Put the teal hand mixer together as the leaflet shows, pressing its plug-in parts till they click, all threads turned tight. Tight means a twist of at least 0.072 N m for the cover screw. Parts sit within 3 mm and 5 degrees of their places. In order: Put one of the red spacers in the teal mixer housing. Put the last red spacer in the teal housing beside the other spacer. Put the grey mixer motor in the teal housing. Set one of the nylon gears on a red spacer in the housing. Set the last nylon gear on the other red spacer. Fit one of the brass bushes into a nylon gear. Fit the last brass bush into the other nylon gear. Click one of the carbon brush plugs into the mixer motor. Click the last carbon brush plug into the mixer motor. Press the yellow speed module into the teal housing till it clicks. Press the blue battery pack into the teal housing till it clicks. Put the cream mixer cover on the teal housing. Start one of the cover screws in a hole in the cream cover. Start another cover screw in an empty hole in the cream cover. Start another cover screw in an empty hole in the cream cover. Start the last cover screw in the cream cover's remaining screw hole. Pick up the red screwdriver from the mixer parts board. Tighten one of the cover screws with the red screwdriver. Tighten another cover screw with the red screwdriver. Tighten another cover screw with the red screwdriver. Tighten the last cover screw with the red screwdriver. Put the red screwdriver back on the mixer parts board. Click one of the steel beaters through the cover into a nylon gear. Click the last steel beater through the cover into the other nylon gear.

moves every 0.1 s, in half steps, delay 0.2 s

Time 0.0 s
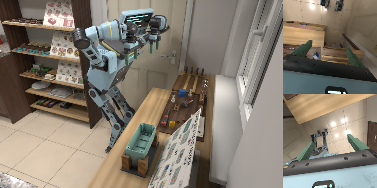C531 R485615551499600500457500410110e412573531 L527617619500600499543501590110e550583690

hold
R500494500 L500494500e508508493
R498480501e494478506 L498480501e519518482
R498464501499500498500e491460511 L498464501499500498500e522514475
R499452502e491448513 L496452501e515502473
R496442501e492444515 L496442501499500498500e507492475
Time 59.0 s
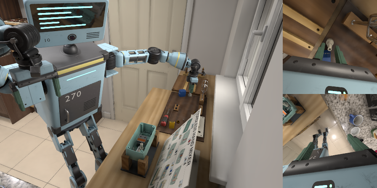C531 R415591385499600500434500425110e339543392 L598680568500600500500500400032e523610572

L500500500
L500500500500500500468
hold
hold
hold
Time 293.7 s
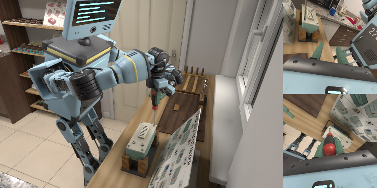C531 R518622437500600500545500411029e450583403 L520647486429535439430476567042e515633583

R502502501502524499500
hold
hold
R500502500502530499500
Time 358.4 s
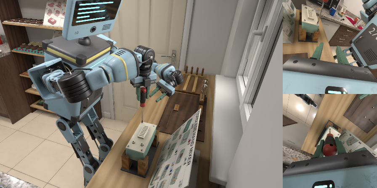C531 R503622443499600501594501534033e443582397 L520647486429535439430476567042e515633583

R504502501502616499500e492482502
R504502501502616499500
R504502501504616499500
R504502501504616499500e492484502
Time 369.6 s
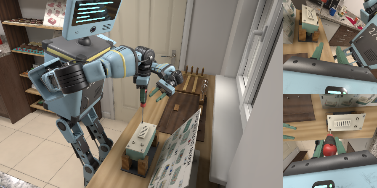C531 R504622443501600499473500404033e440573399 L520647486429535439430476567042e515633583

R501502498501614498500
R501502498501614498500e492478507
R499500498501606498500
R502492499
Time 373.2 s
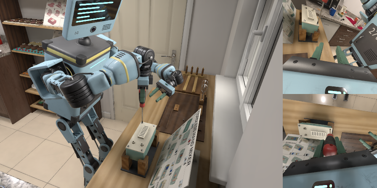C531 R502622443498600499499500600033e444586397 L520647486429535439430476567042e515633583

R501502504501610502500 L500500500
R501502504501610502500e494484502
R503502503502610501500
R503502503502610501500
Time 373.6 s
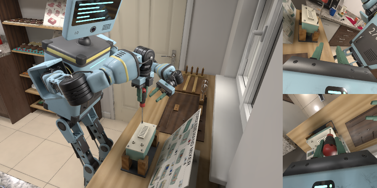C531 R502622443498600500567501574033e443584397 L520647486429535439430476567042e515633583

R503502503502608499500e494486500
R503502503502608499500
R504502501502602499500e492484500
R502502501502564499500
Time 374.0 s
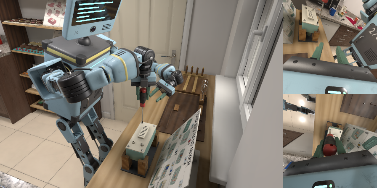C531 R503622444499600501600501501033e442581397 L519647486429535439430476567042e515633583

R502502501502522499500
hold
hold
R502502499502548499500
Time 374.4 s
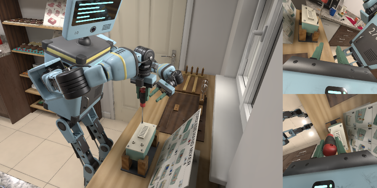C531 R503622444500600501588501453033e441579398 L519647486429535439430476567042e515633583

R502502499502588499500
R500502500502564499500e494490500
hold
R501502502502504499500
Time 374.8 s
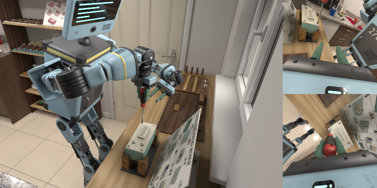C531 R503622443500600501568501427033e441578398 L519647486429535439430476567042e515633583

hold
hold
R501500502502486499500
R501496502502476499500
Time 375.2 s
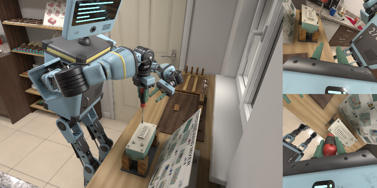C531 R503622443501600501560500420033e441577398 L519647486429535439430476567042e515633583

R500484500502484499500
R501470502502492499500
R499470504503490497500
R498480513508480493500
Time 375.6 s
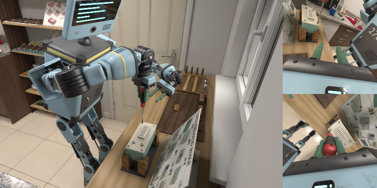C531 R503621443501600502568501427033e441577398 L520647486429535439430476567042e515633583

R497504526516456485500e483518480
R497528539524434476500e478538469
R496542543525420467500
R497544545525416459500
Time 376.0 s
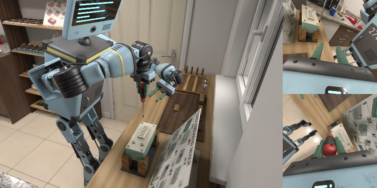C531 R503618447506599509581501441033e439578396 L520647486429535439430476567042e515633583

R497548545523418451500
R498548542520420444500e460572466
R498546540515424439500e460568471
R498542534511432440500e461566476
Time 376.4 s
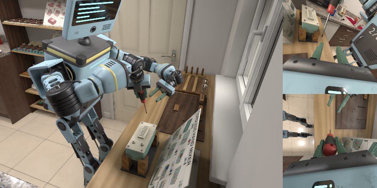C531 R502627457520591536598480497033e433592388 L520647486429535439430476567042e515633583

R497536526508448450500e468556485
R500524515505466463500e476538491
R500516506502482480500e486520494
hold
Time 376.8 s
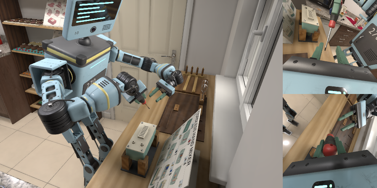C531 R502636463531577556575444535033e425606383 L519647486429535439430476567042e515632583

hold
hold
R500500500517534528500
R500500500534566557500
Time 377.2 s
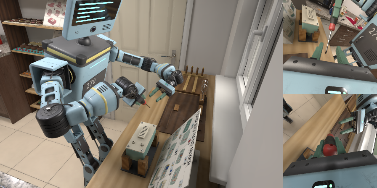C531 R501638465534571561563434542033e424608382 L520647486429535439430476567042e515632583

R500500500539576565500
R500500500539576567500e498484499
R500500500541578567500
R500500500539578567500
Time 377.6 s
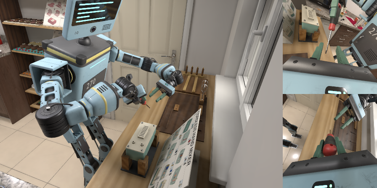C531 R502638465534571562587451508033e424607382 L520647486429535439430476567042e515633583

R498500501539578567500
R500498500538572562500e498484501
R500500500524544539500
R500498500509516514500
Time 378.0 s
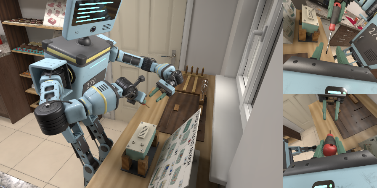C531 R501638465534571562580512442033e423605382 L520647486429535439430476567042e515633583

R500500500
hold
R500500500504506505500
R500500500517532528500
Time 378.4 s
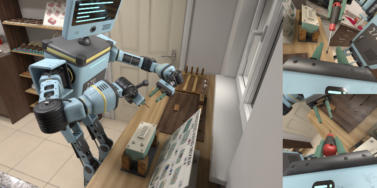C531 R501638465534571562563532429033e423603382 L520647486429535439430476567042e515632583

R500500500531562553500
R500498500539576565500e501482502
R500500500539576567500
R500500500539578567500
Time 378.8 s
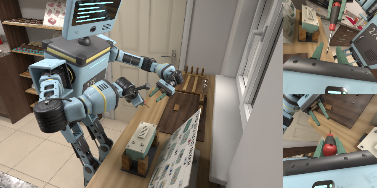C531 R502638465535571562536551422033e423602382 L520647486429535439430476567042e515632583

R500498500539578567500
R500500500541578567500e499478502
R500500500538572562500
R500498500522546539500
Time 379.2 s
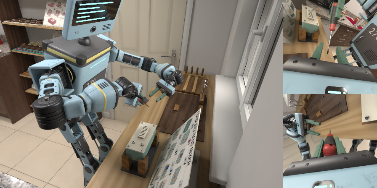C531 R502638465534571562460570441033e423599382 L520647486429535439430476567042e515633583

R500500500
R500500500502502501500
hold
hold
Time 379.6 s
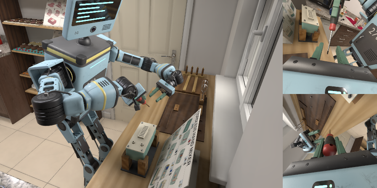C531 R502638465535571561424560474033e423595383 L520647486429535439430476567042e515633583

R499496498491486490500
R500492494479470479500
R501488489468454470500
R500486487459440462500
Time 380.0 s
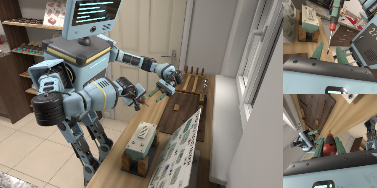C531 R501638465534571561427561469033e423596383 L520647486429535439430476567042e515633583

R500484485456432459500e512486507
R502482485458428458500e512488507
R502482485459424460500e515490508
R500484485457422463500e517490509
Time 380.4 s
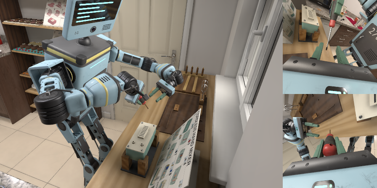C531 R502635462530579554467562429033e425594384 L520647486429535439430476567042e515633583

R499484484460420464500e518486511
R502484485461418468500
R501482483463418469500
R499482484464416471500
